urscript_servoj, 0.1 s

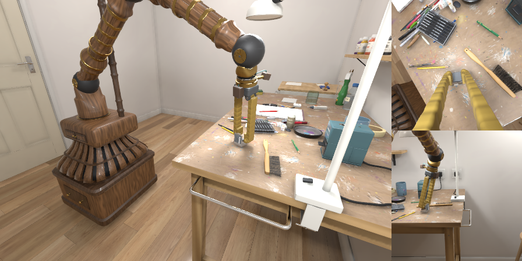R joints -83 49 73 18 62 -78, 64 1042 47, -27 -1 -96, 45 88 -13, 31. Camera 741 1179 352, -81 -43 -40, -47 88 0
servoj([-1.4470, 0.8525, 1.2680, 0.3054, 1.0844, -1.3598])
rq_move(199)

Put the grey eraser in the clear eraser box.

servoj([-1.4325, 0.8248, 1.3451, 0.3825, 0.9747, -1.4887])
rq_move(207)
